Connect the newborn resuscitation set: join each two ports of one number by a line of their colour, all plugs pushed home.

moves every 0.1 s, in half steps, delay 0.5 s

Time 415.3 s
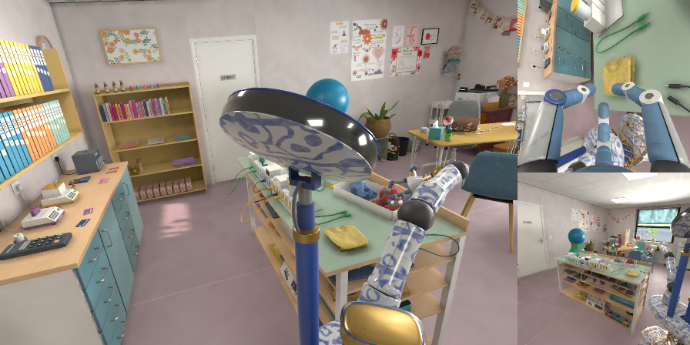C521 R627636511429555543547583471029t500478647i519511646m480511646e610612432

B500471511
B500475510
B499479508
B500483507
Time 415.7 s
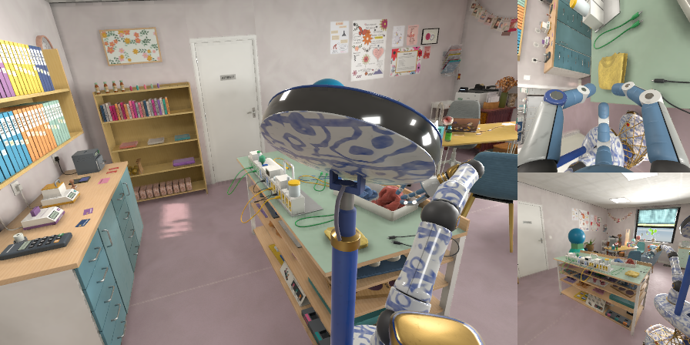C521 R638636509427555539549583473029t500478647i519511646m480511646e625612429

B500488505
B500492503
B500495502
hold
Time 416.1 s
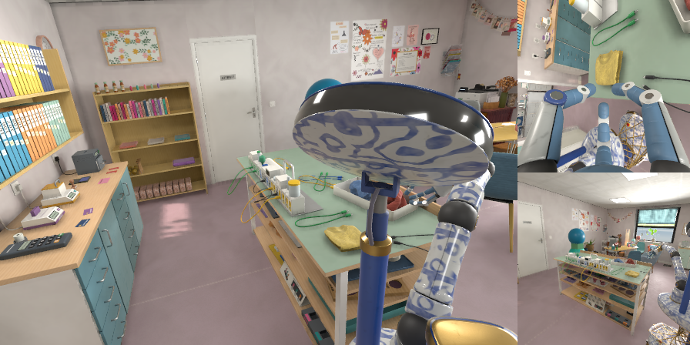C521 R646636507425555537549583475029t500478647i519511646m480511646e635612427

hold
hold
hold
hold
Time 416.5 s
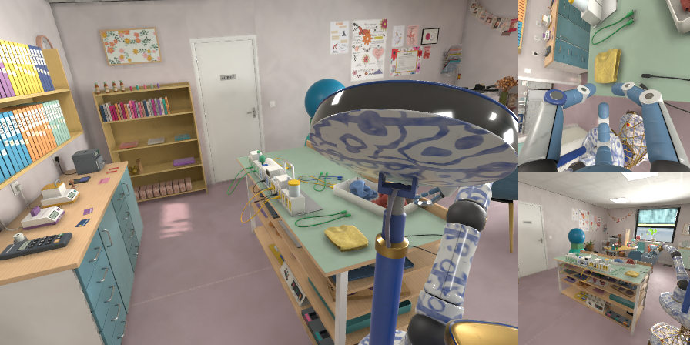C521 R649636507425555536550583476029t500478647i519511646m480511646e640612426

R504524499
R506552499
R510580498
R512602496
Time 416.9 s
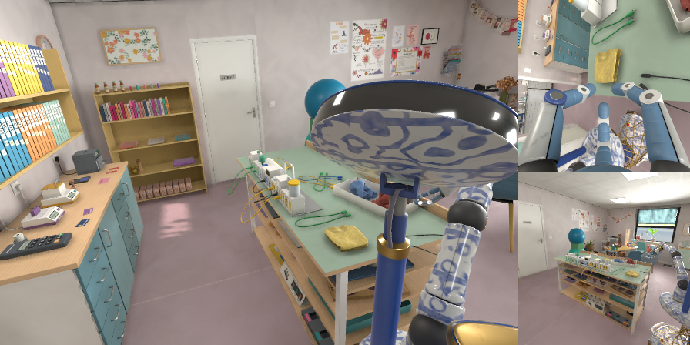C521 R649636507425555536550583476029t500478647i519511646m480511646e641612426

R510614496
R506614499498502498500
R500610502
R495604505
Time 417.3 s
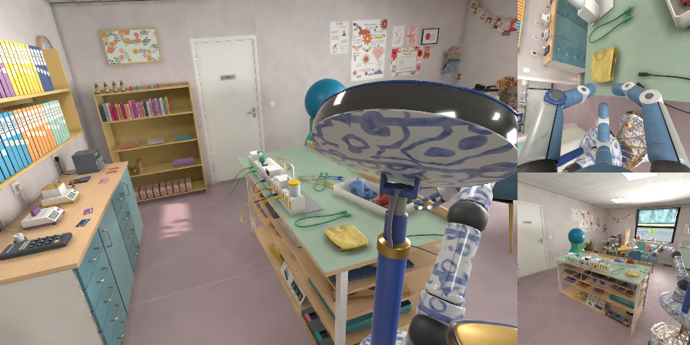C521 R650644507425555536550583476029t500478647i519511646m480511646e641612426

R491580506
R489552506
R492524503
hold
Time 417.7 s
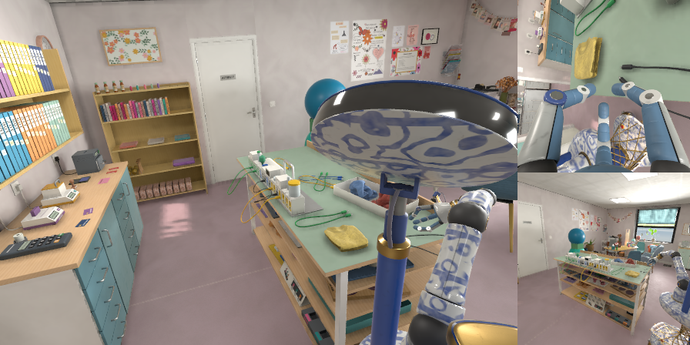C521 R651668506425555536549583475029t500478647i519511646m480511646e642614428

hold
hold
R483510509
R468520515500502500500
